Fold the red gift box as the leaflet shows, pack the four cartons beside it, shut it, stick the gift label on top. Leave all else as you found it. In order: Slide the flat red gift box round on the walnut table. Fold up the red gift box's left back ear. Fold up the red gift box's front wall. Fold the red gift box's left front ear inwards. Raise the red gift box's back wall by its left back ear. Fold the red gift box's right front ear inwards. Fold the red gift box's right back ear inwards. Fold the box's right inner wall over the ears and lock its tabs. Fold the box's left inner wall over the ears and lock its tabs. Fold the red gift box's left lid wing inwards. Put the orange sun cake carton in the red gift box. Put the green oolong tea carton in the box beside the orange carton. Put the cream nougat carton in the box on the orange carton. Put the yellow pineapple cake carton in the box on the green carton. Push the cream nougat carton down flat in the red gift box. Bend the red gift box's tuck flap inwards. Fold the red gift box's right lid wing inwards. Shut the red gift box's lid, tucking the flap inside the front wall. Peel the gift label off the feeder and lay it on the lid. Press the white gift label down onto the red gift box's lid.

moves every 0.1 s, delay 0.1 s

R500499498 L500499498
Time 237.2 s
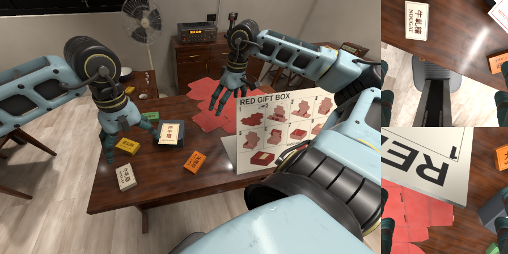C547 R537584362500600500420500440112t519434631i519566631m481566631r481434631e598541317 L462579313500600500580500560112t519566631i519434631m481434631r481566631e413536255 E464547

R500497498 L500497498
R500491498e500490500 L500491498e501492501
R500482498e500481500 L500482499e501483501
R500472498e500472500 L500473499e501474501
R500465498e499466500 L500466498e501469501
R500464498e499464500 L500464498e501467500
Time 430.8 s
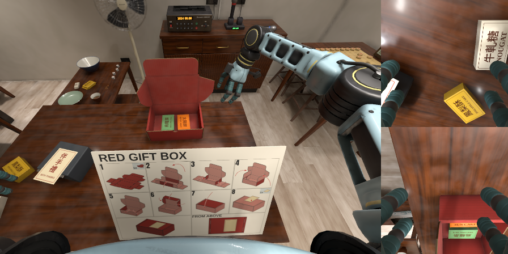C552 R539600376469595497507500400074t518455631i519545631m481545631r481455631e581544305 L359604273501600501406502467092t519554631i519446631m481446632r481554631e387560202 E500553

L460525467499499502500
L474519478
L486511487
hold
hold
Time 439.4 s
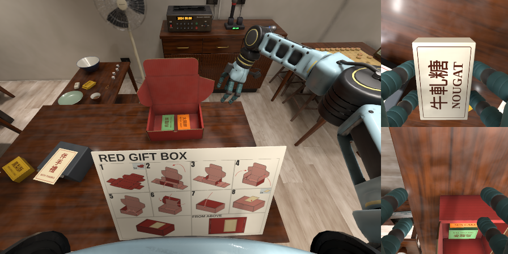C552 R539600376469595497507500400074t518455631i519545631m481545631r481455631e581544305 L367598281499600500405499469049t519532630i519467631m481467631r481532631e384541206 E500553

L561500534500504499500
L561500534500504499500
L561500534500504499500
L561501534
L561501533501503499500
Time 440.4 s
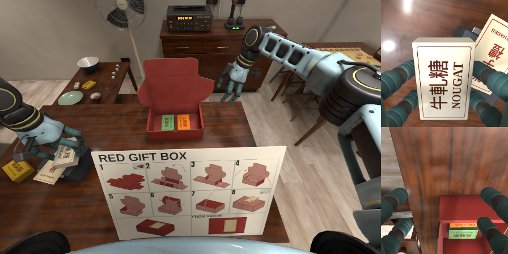C552 R539600376469595498507500400074t518455631i519545631m481545631r481455631e581544305 L413598309499600499402499478049t519532630i519467631m481467631r481532631e376548243 E500553

L560500534501503499500e513514568
L560500533501504499500
L560499533
L560499533501504499500
L560499533501503499500
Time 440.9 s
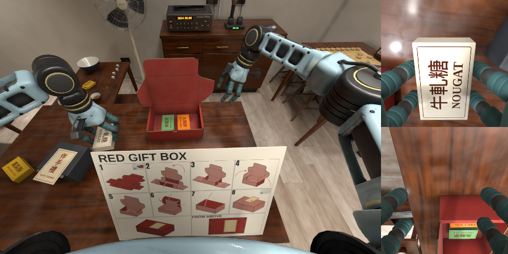C552 R539600376469595498507500400074t518455631i519545631m481545631r481455631e581544305 L436598323499600499402499482049t519532630i519467631m481467631r481532631e383553269 E500553

L560500533501503499500
L559500533501503500500e544504553
L559500533501504500500e547501549
L559500533501504500500e551500545
L559500533e554499541
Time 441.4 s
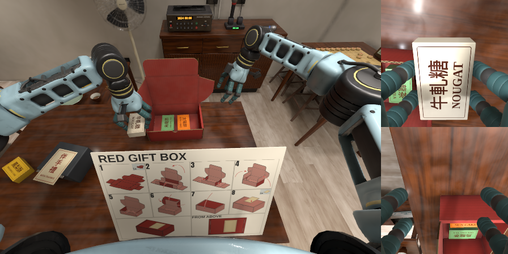C552 R539600376469595497507500400074t518455631i519545631m481545631r481455631e581544305 L459598336499600499401499487049t519532630i519467631m481467631r481532631e400555290 E500553

L559500533501503499500e554495535
L559500533501503499500e557492531
L558500533502504499500
L558501533502504499500
L556505533
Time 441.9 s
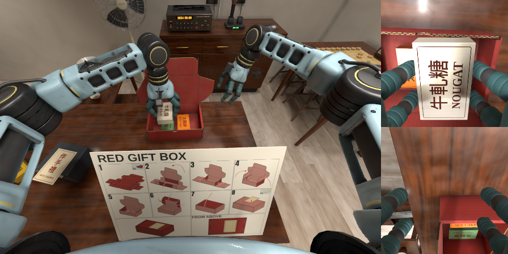C552 R539600376469595498507500400074t518455631i519545631m481545631r481455631e581544305 L483598350500600499400499491049t519532630i519467631m481467631r481532631e423552303 E500553

L545519528502502500500
L530536520
L515547513
L506550508501501499500
L501545504
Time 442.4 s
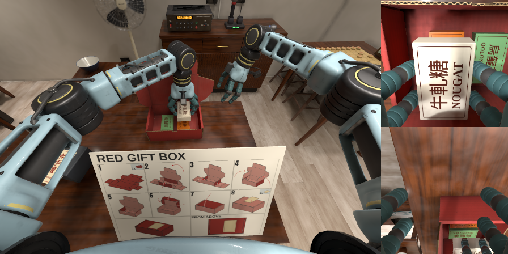C552 R539600376469595497507500400074t518455631i519545631m481545631r481455631e581544304 L495611359499600499400499493049t519532630i519467631m481467631r481532631e440557306 E500553

L499538501
L498526500
hold
hold
hold
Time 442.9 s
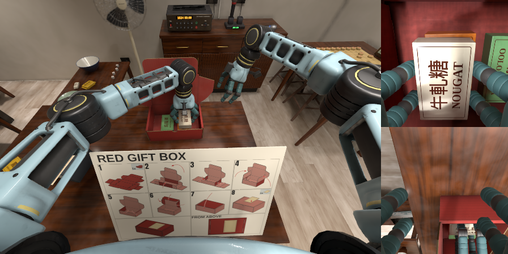C552 R539600376469595497507500400074t518455631i519545631m481545631r481455631e581544304 L495621359500600499400500494049t519532630i519467631m481467631r481532631e441561305 E500553

L499500499501500500500
hold
hold
Le501496500
Le501483502
Le503471504
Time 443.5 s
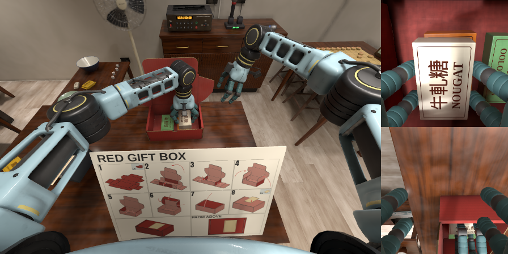C552 R539600376469595497507500400074t518455631i519545631m481545631r481455631e581544304 L495622359500600500400500494049t519532630i519467631m481467631r481532631e441560305 E500553

Le506464504
L499498499e509462503
Re497500500 Le513463501
Le517463499
Le520467498
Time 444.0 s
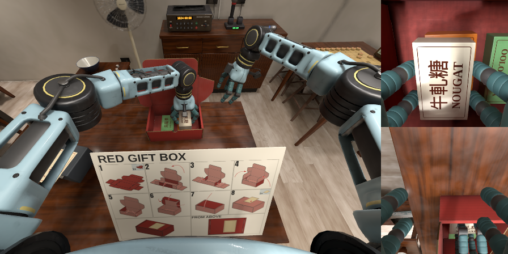C552 R539600376469595497507500400074t518455631i519545631m481545631r481455631e581544305 L496622359500600500400500494049t519532630i519467631m481467631r481532631e444546306 E500553

Le523469496
Le526472494
Le525478494
L498498500
hold
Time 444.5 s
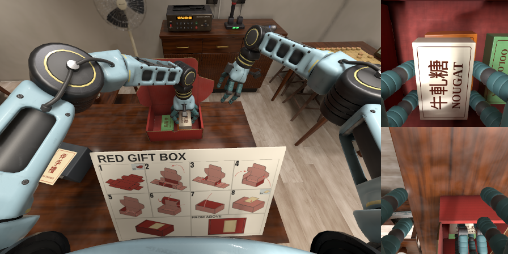C552 R539600376469595497507500400074t518455631i519545631m481545631r481455631e581544305 L495622359500600500400500494049t519532630i519467631m481467631r481532631e452534304 E500553

hold
hold
hold
L499489498t500492499i500514497m500514498r500485497
L499478497t500497499i500506499m500506499r500494499e493494500
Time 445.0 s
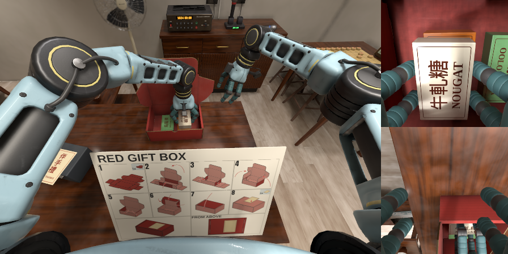C552 R539600376469595497507500400074t518455631i519545631m481545631r481455631e581544304 L495621359500600500400500494049t519532630i519467631m481467631r481532631e452533304 E500553

L497460496t500501500i500499500m500499500r500501500e484487499
L492449493500499500500t500503500i500497500m500497500r500503500e473485498
L473450487500495500500t500504500i500495500m500496500r500504500e453482495
L452461479500491500500t500515500i500486500m500486500r500515500e435484491
L432476473500487500500t500520500i500481500m500481500r500520500e423485484
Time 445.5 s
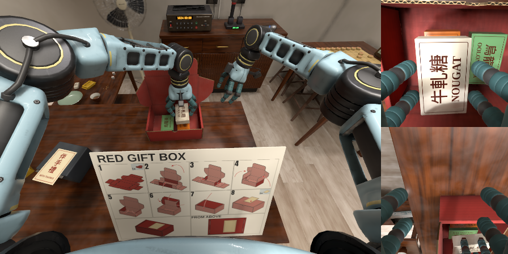C552 R538600376469595497507500400074t518455631i519545631m481545631r481455631e581544305 L489605356500600501401500490061t519538630i519461631m481462631r481538631e438526302 E500553

L421488469499485500500t500516500i500485500m500484500r500517500e417494478
L415496467499484500500t500508500e417501471
L414499466499483500500i500497500e419510464
L414501465499483500500m500499500r500501500e423518458
L414501465499483500500e429522452
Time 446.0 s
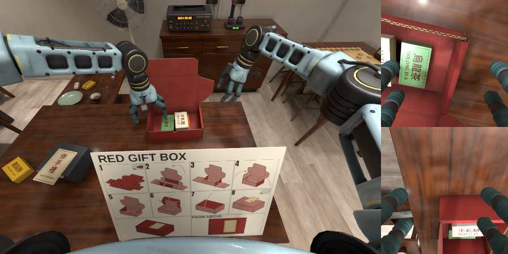C552 R539600376469595497507500400074t518455631i519545631m481545631r481455631e581544305 L457602344501600501405501469092t519554631i519446631m481446631r481554631e406526290 E500553

L414501465498483501500e435527446
L414501466499482501500e443531442
L414501466499482501500e452531439
L414501466499482501500e460534437
L414502465499483501500
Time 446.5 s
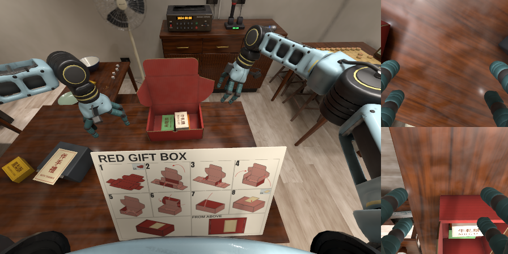C552 R539600376469595497507500400074t518455631i519545631m481545631r481455631e581544305 L423602331501600502415502447092t519554631i519446631m481446631r481554631e382537266 E500553

L414502465498483501500
L414502465498483501500
L414501465498483502500
L414501465499482502500
L414501465499482502500
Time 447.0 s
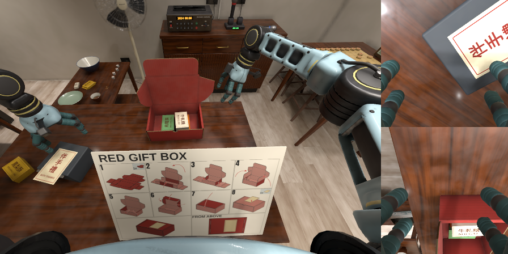C552 R539600376469595497507500400074t518455631i519545631m481545631r481455631e581544305 L389603318501600501429501429092t519554631i519446631m481446631r481554631e376550242 E500553

L415502465499483501500e501520468
L417504465499484501500e502517475
L424510468499487501500e502513483
L432517471499490501500
L444523476
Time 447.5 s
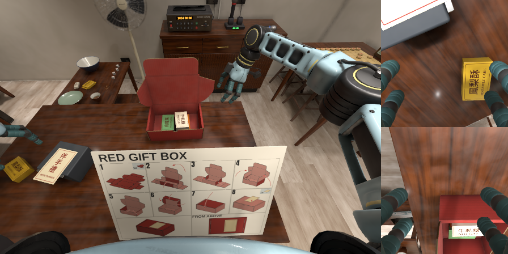C552 R539600376469595497507500400074t518455631i519545631m481545631r481455631e581544305 L358605306501600501445501416092t519554631i519446631m481446631r481554631e376556231 E500553

L455524480
L471518486
hold
L494504496500500502500
hold
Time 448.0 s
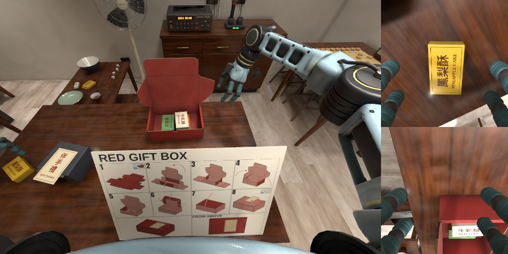C552 R539600376469595497507500400074t518455631i519545631m481545631r481455631e582544305 L346612301501600500447501415092t519554631i519446631m481446631r481554631e377557230 E500553

hold
hold
L498510503t500494500i500505500m500505500r500495500
L495520506
L493531508t500494500i500505500r500495500
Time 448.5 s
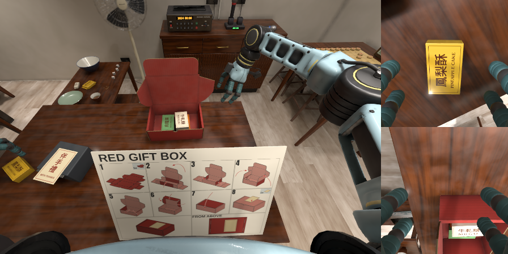C552 R539600376469595497507500400074t518455631i519545631m481545631r481455631e581544305 L345615302500600500447500415085t519550631i519449631m481449631r481551631e376556232 E500553

L493535508t500494500i500505500m500505500r500495500
L495535505t500494500i500505500m500505500r500495500
L498531502t500494500i500505500m500505500r500495500
L500521499t500494500i500505500m500505500r500495500
L501511499t500494500i500505500m500505500r500495500
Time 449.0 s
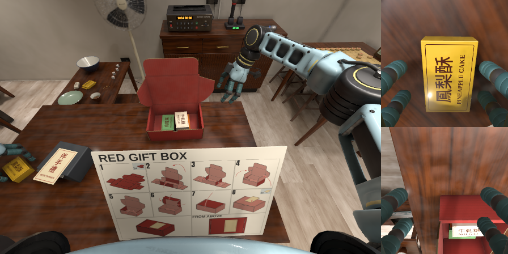C552 R539600376469595497507500400074t518455631i519545631m481545631r481455631e582544305 L343628304500600500447500415070t519542631i519455631m481455631r481545631e376554237 E500553

Lt500494500i500505500m500505500r500495500
Lt500495500i500505500m500505500r500495500
Lt500495500i500505500m500505500r500495500
Lt500495500i500505500m500505500r500495500
Lt500495500i500505500m500505500r500495500
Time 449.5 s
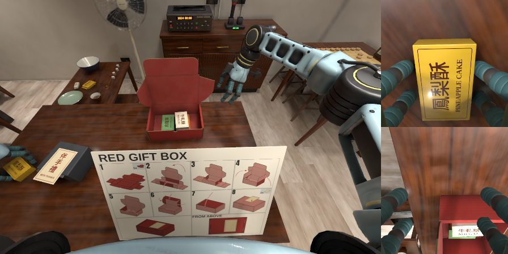C552 R539600376469595497507500400074t518455631i519545631m481545631r481455631e581544305 L343629304500600500447500415056t519534631i519462631m481462631r481538631e376554237 E500553

Lt500495500i500505500m500505500r500495500
Lt500500501i500505500m500505500r500495500
Lt500501500i500500501m500505500r500495500
Lm500499500r500499500
Lt500494499i500506499m500506499r500494499
Lt500490499i500514498m500513498r500487498
Lt500487497i500519496m500519496r500482496
Lt500489498
hold
L501490499
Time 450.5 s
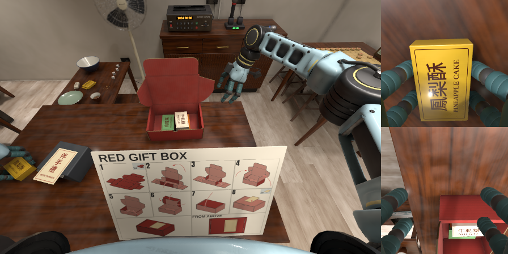C552 R539600376469595497507500400074t518455631i519545631m481545631r481455631e582544305 L343629304500600500447500415049t519530631i519465631m481467631r481532631e376554237 E500553

L501474499
L501457499
L501443499
L502436499
L505432500
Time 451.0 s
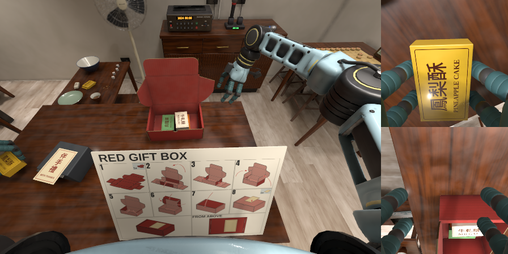C552 R539600376469595497507500400074t518455631i519545631m481545631r481455631e582544305 L343613304500600501447500415049t519531631i519465631m481467631r481532631e376554234 E500553

L520441505499502500500
L544458513499504500500
L567475520499507500500
L581487524499508500500
L588493526500509499500
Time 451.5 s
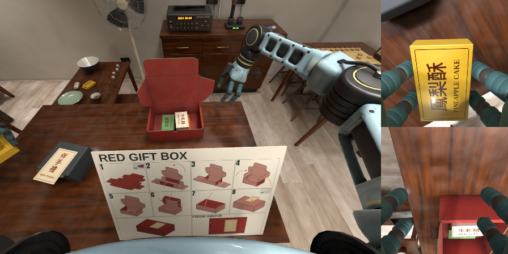C552 R539600376469595497507500400074t518455631i519545631m481545631r481455631e581544305 L359597310499600500442499418049t519531631i519465631m481467631r481532631e376553235 E500553

L590496527500509499500
L591497526500509498500
L591497526500509499500
L591497526500510498500
L591497526500510498500e511478552
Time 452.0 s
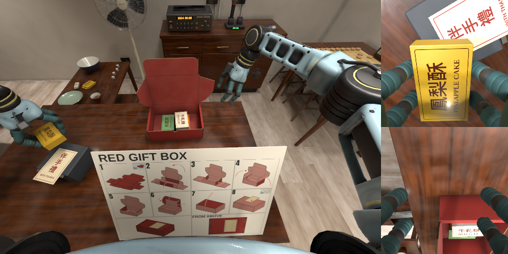C552 R539600376469595497507500400074t518455631i519545631m481545631r481455631e581544305 L394596321498600500433499426049t519531631i519465631m481467631r481532631e376547247 E500553

L592498524500511498500e515475555
L592497521500512499500
L593498515500514499500
L594498508500517499500
L595499503501520499500e535483555
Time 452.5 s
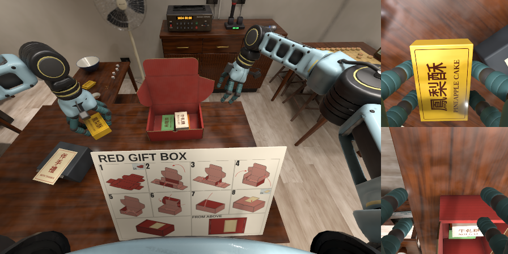C552 R539600376469595497507500400074t518455631i519545631m481545631r481455631e581544305 L430595330498600500421498439049t519531631i519465631m481467631r481532631e384538269 E500553

L595500500500522498500e542484555
L591501505500523498500e549484554
L585502515500524498500
L572504529500524499500
L557505542501524499500
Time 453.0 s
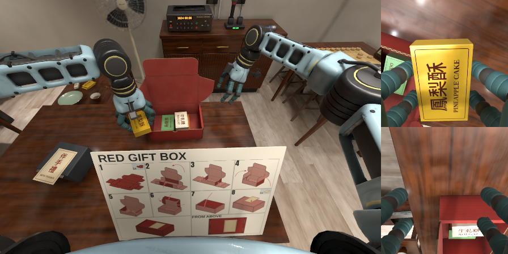C552 R539600376469595497507500400074t518455631i519545631m481545631r481455631e581544305 L463596335499600499406499466049t519531631i519465631m481467631r481532631e402533290 E500553

L542508551501522499500
L532511556501521498500
L523521550501517499500
L513536537501512499500e534522517
L506547523e523522511
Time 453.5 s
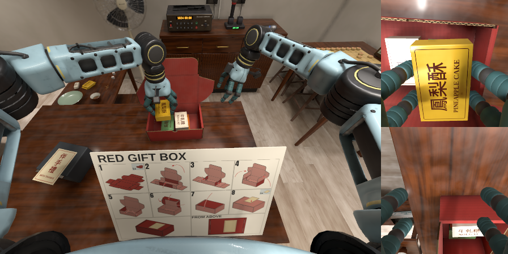C552 R539600376469595498507500400074t518455631i519545631m481545631r481455631e581544304 L476602354499600499400499491049t519531631i519465631m481467631r481532631e421538302 E500553

L500551512
L499548506
L498540502
L499529500
L500517499
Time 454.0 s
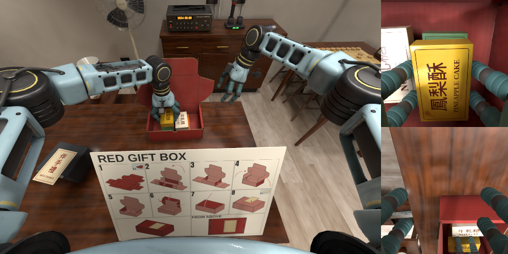C552 R539600376469595498507500400074t518455631i519545631m481545631r481455631e581544305 L476619358500600500400500493048t519532631i519467630m481468630r481533631e425546304 E500553

Li500514499m500514498
hold
hold
hold
Li500516497m500516497
